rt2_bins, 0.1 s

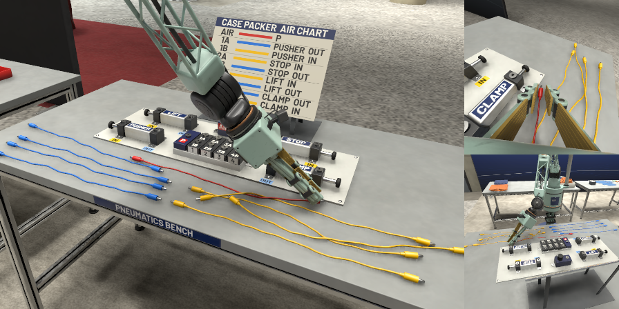R 911 -606 35, 25 -66 -71, -93 -36 0, 21. Camera 128 -725 567, 80 34 -49, 41 -91 3

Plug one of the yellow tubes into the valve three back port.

0 125 127 128 128 128 128 225
